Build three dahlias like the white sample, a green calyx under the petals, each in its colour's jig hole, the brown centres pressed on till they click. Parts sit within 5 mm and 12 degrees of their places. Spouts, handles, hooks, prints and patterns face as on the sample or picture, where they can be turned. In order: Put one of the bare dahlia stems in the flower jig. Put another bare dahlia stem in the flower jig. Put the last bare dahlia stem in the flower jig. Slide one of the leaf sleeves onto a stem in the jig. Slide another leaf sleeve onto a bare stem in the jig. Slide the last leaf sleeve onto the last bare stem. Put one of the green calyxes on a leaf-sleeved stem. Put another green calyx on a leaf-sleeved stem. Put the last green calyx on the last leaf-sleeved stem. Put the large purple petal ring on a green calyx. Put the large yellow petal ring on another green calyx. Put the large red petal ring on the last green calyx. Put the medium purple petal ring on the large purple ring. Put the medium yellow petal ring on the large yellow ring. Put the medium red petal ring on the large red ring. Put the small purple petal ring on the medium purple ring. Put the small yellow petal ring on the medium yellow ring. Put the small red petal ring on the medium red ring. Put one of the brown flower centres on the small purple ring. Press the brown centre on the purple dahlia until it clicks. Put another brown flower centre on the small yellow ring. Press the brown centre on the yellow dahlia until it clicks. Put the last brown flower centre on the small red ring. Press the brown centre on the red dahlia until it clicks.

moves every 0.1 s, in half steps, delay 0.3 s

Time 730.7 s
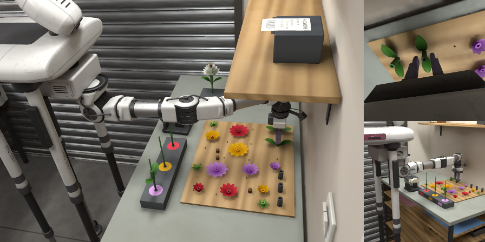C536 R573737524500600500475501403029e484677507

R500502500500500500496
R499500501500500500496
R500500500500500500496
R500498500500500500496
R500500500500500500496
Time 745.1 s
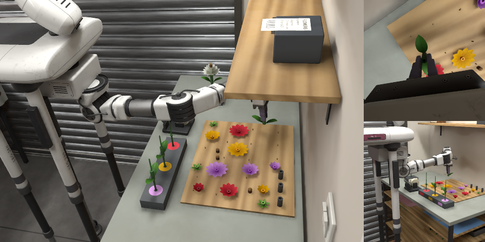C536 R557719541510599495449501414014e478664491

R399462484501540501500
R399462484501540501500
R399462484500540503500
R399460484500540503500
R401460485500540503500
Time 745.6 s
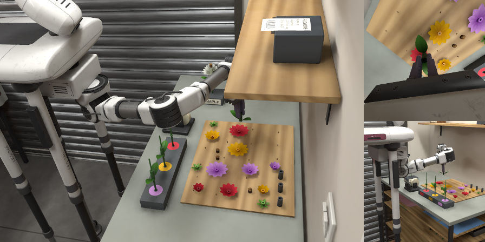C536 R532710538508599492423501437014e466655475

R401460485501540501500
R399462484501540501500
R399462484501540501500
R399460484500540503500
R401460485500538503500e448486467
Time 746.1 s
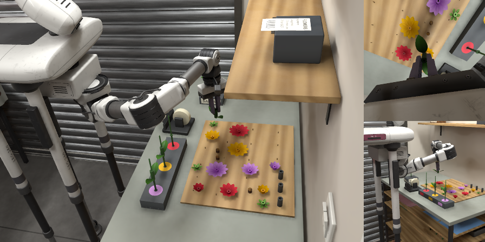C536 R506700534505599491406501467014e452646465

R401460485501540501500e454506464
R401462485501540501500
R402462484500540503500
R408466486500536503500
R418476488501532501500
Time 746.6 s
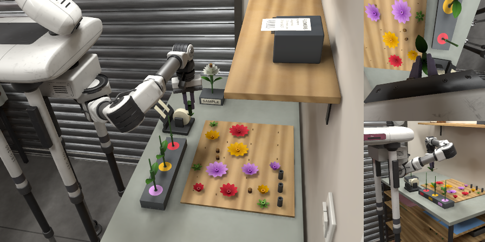C536 R481690530501600490400501500014e438642457

R446498493501522501500
R473514496501512501500
R493516502
hold
R500500500
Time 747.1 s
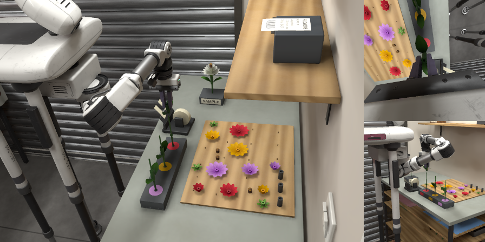C536 R464687528498600490403500523014e425638453

hold
hold
R500502500
R500506500500502500500
R501510499
R503512500
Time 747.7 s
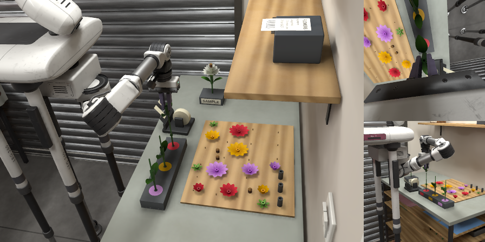C536 R464688528498600491403500523014e425638452

R501512501
R499510501
hold
R500504500
hold
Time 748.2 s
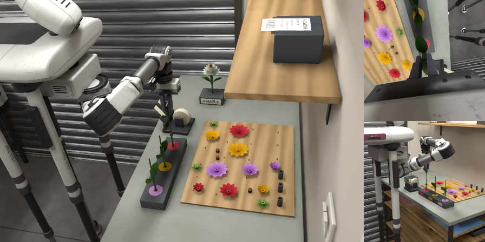C536 R464691528498600491403500524014e426639452

hold
hold
R500508500
R500522500
R500540500
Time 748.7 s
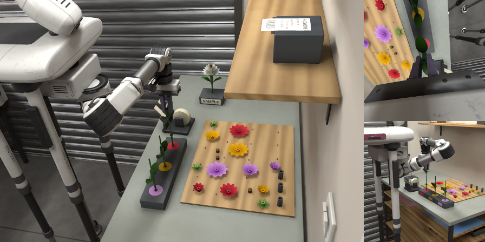C536 R464691528498600491403500524014e426639452

R500554500
R501562499e517532494
R501564499e528558488
R501562501e527556490
R501554501e518536495
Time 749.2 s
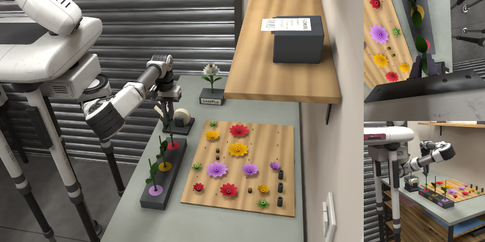C536 R464702528498600491403500524014e428643451

R500538500e510516501
R500522500500500500515
R499510499
hold
R500500500
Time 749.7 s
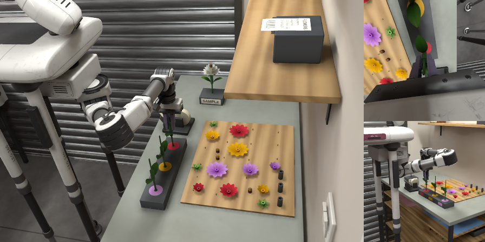C536 R464714528498600491403500524014e432652449

hold
hold
hold
hold
hold
hold
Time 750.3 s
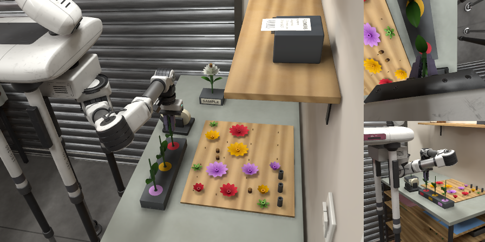C536 R464714528498600491403500524020e432652449

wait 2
R500488500
R500472500
R500446500
R501424499
R504406496
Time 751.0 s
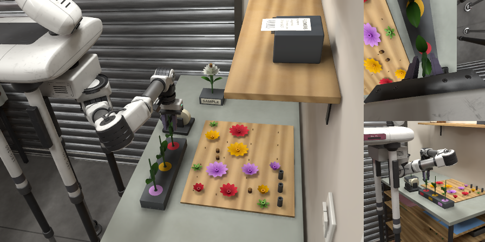C536 R464712528498600491403500524029e432651450

R511406488500500500522
R535444467500496500500
R561492442501494499500
R575526428503494500500
R576536426503494500500e481530482
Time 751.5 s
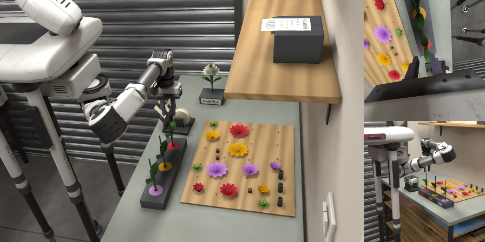C536 R467692525498600491403500523029e428645450

R575538428503494500500e479506491
R576538426501494499500
R576538426501494499500
R576540426501492499500
R578540428501492499500
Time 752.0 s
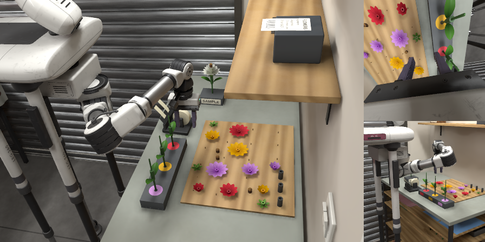C536 R486700507498600493402499518051e424652446

R576540429501494499500
R575542428501494499500
R576542426501494499500
R576542426503494497500
R578542428503494497500
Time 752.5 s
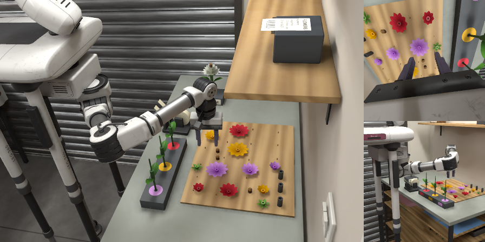C536 R504709488499600495401499513051e427660445

R576544429501492499500
R576542429501492499500
R576544429501494499500
R576544426501494499500
R576544426501494499500
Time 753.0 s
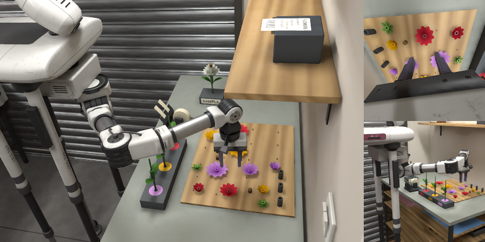C536 R522719469499600498400499507051e436668447

R573544429501494499500
R564552442501494499500
R550560456
R528554474499496499500
R513540490
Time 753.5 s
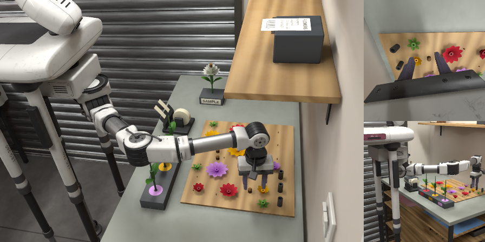C536 R540730452499600501400499502051e450674455

R503520497
hold
hold
hold
hold
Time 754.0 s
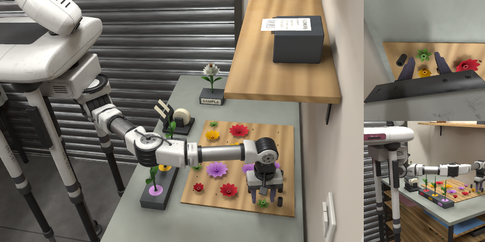C536 R543739448500600500400500501051e453679458

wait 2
R501502501
R501506501
R501510501
R500512500
R500512500
R500512500
R500510500500500500497
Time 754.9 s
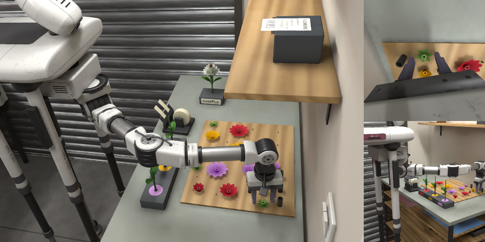C536 R544740448500600500400500501051e454679458

R500508500
R500506500
hold
R500500500500500500497
R500500500
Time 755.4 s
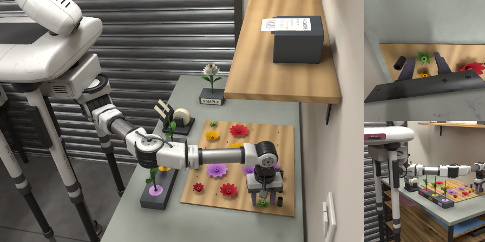C536 R544743448500600500400500501048e454681458

R500500500500500500497
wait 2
R500488500
R499472501
R486446503
R468430505500498500500
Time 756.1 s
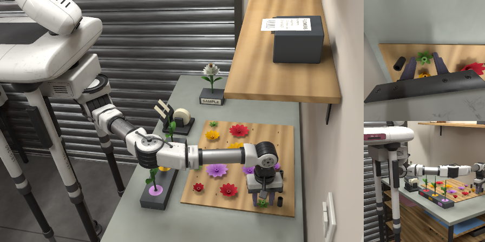C536 R544743448500600500400500501044e454680458

R437428508500494500500
R414438515500492500500
R401448516500492500500
R399450519501492501500e403480454
R397450518501490501500e404482461
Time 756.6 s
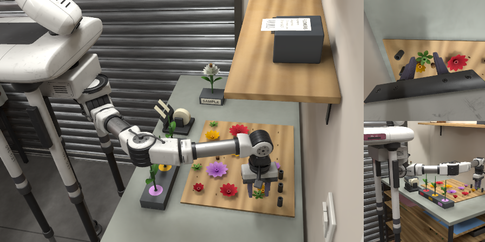C536 R535729450500600500400500498044e442672450

R397450518501490501500
R397450518501492501500
R399448519501492501500
R399448519501492501500
R399450519501490501500
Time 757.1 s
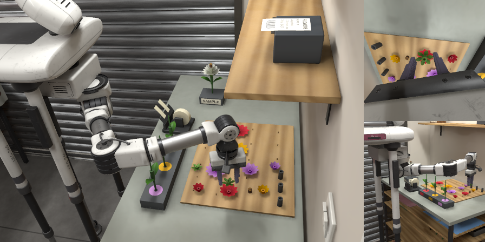C536 R510716455501600499400501490044e418666441

R397450518501490501500e407464499
R397452518501492501500e404450508
R397452518501492501500e403456512
R396452519501492501500
R396456519501490501500
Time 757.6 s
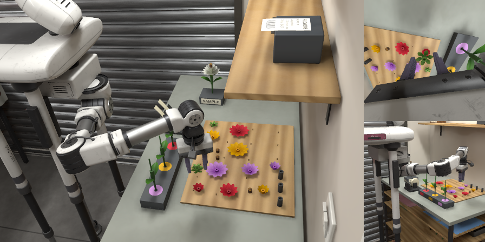C536 R484703460501600499402501482044e394658440

R397458518501490501500e403480526
R403468518500492503500e402466536
R415480516501494501500e414478534
R446502510501496501500
R477518503
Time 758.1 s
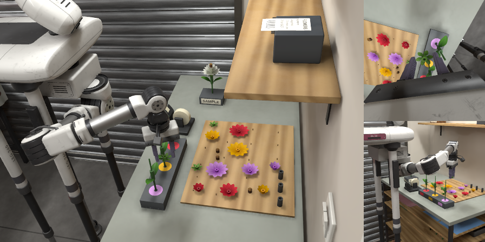C536 R458692465500600499403500475044e369652446

R497518500501498501500
R500508500
hold
hold
hold
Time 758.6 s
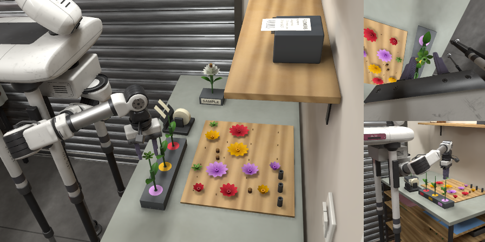C536 R449694467500600500404500472044e362653448

R500502500
R500506500500498500500
R500510500500496500500
R500512500
R500512500
R500510500
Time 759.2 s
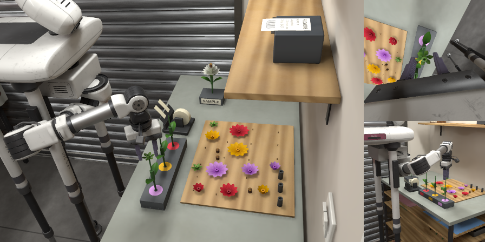C536 R449695467499600500404500471044e362654448

R500506500
hold
R500502500
hold
hold
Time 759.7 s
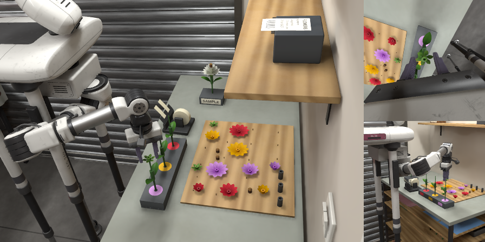C536 R449697467499600500404500470044e362655448

R500508500
R500518500
R500532500
R500542500
R500546500
R500540500
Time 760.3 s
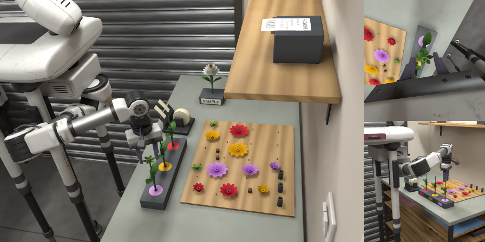C536 R449699467499600500404499470044e362656448

R500528500
R500518500500500500515
R500510500
R500504500
hold
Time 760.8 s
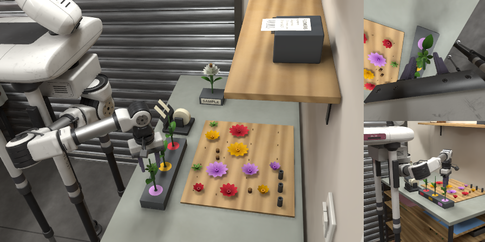C536 R449709467499600500404499470044e362661447

hold
hold
hold
hold
hold
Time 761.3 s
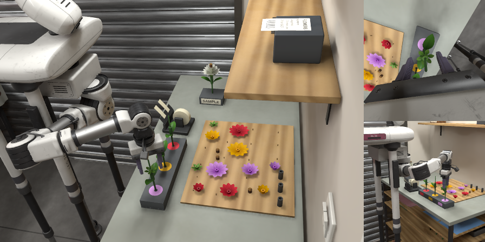C536 R449710467499600500404499470059e361661447

R500486500
R500468500
R499440499
R501418501500498500497
R512416508500490500500e520454505
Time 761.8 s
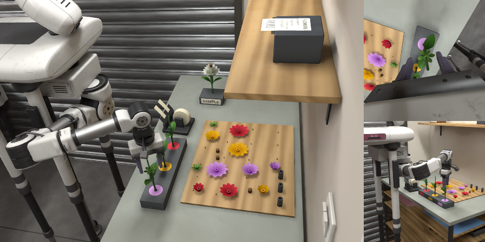C536 R449707467499600500404499470059e362660447

R525434521500478500500
R535466528500466500500
R540492533500460500500
R540508533500460500500
R540514536500460500500
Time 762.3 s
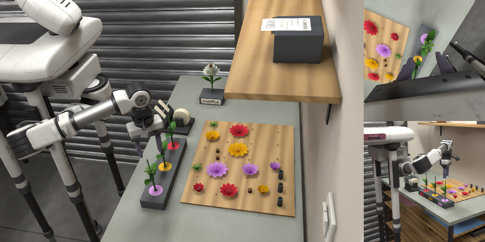C536 R453690470500600500409500458056e368651447

R540520536500460500500
R540524536500458500500
R540530536500460500500
R542536534500460500500
R540542536500460500500
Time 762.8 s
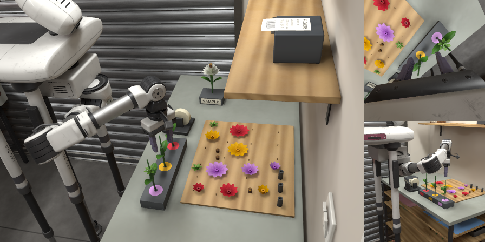C536 R463694479499600500430499429056e383654442

R540548536501458499500e558522494
R539554534501460499500
R539560534500460500500
R540568536500460500500
R543574536500458500500
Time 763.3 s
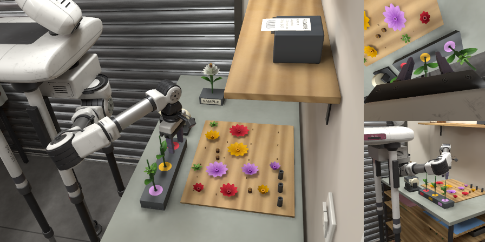C536 R474705488499600500459500409056e399660440

R542582534501460499500
R539586534501460499500
R532590530501466499500
R526588525499474499500
R514570514499486499500
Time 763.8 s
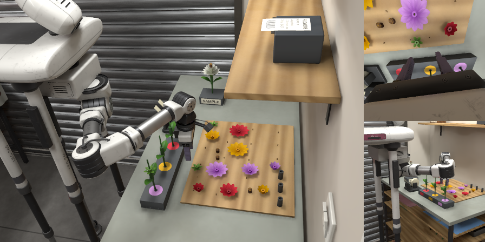C536 R484724496499600500494500400056e414670440

R506546506501494499500
R501520501501498499500
R500506500
hold
hold
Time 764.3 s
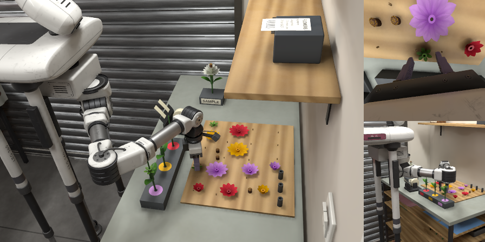C536 R488740500500600500507500400056e419678441

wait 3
R500502500
R500506500
R500510500
R500510500
R500510500
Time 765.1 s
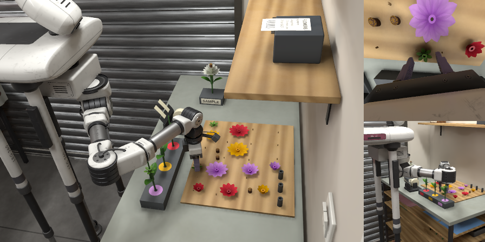C536 R488740500500600500507500400056e419678441

R500510500
R500510500500502500497
R500510500
R500508500
hold
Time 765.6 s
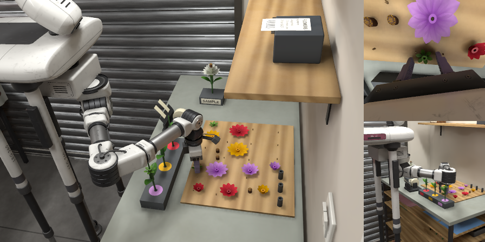C536 R488743499500600500506500400056e419679441

hold
R500500500500500500497
hold
R500500500500500500497
hold
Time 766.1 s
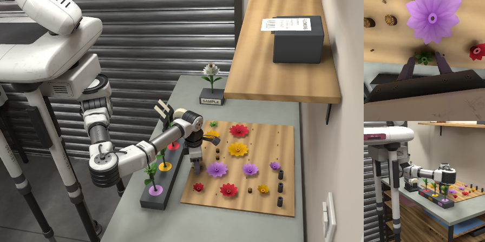C536 R488744499500600499506499400050e419680441

R500498500500500500497
hold
R500500500500500500497
hold
R500500500500500500497
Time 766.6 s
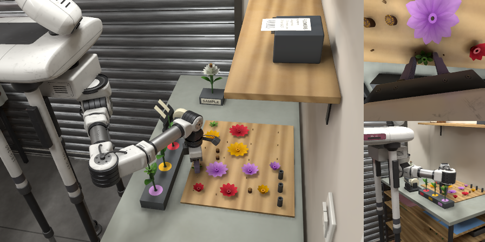C536 R488744499500600499506499400044e419680441

hold
R500500500500500500497
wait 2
R500488500
R500472500
R499444499500498500500
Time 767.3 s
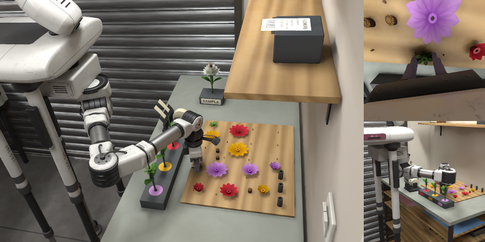C536 R488744499500600499506499400037e419680441

R493422499
R483404498500496500500e483456498
R474398498500496500500e479454499
R467396496499494501500e476454499
R460396495499492501500
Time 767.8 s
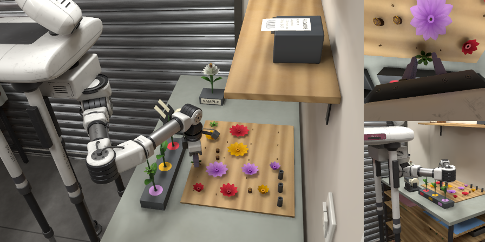C536 R487731499500600500507500400037e418672441

R450400497501490501500
R442406494501490501500
R429416493500486500500e432450502
R421426493499484501500e418442505
R416446495500484503500e418464505
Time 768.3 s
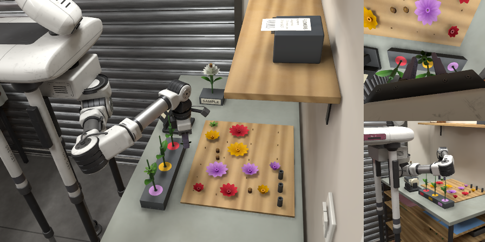C536 R477705499500600500514500401037e408662440

R422470495501486501500e431498503
R449498495501490501500
R477516498
R494518500
hold
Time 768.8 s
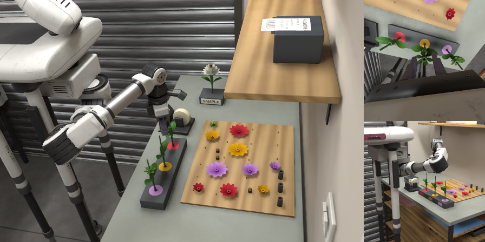C536 R458691498500600500526500403037e391656441

R500502500
hold
hold
R500502500
R500506500500498500500
R500510500
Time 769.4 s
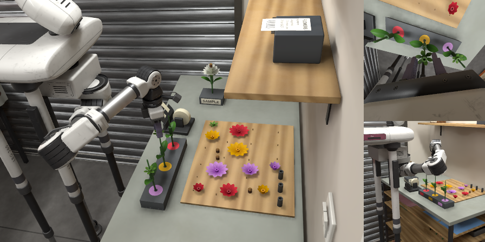C536 R456694498499600500527500404037e390657441

R500512500
R500512500
R500510500
R501506499
hold
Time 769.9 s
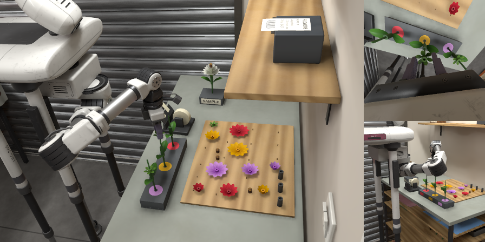C536 R456696498499600500528500404037e390659440

R500502500
hold
hold
R500506500
R501516499
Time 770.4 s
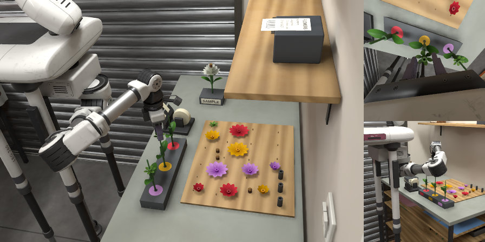C536 R457697498499600500528500404037e390659440

R501532499
R500544497
R500546500
R500540500e494516497
R500530500
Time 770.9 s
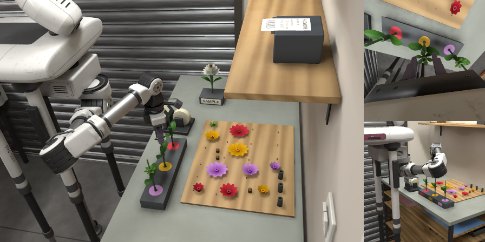C536 R457703497499600500528500404037e390663440

R500520500500500500515
hold
hold
hold
hold
